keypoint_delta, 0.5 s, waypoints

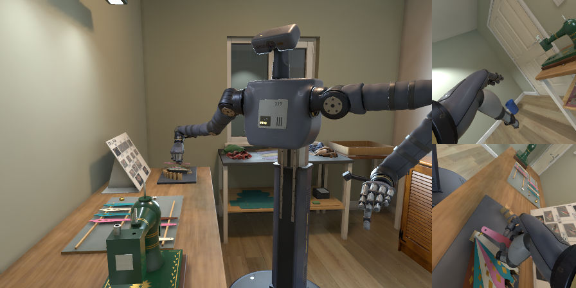R -223 388 1661, 0 100 0, -4 0 -100, 8, tips 18 29 107, 18 60 108, 7 44 70, -10 40 63, -21 40 57. L 394 306 690, -43 70 -57, 42 72 56, 96, tips 15 12 123, 21 -106 124, 4 -106 125, -13 -107 122, -28 -104 102. Base. Camera 459, 0 16 99, 100 1 0

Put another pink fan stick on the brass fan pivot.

R500501502501500498501500507t500501499i500498499m500500500r500500501l500500500 L500500500 B500500500
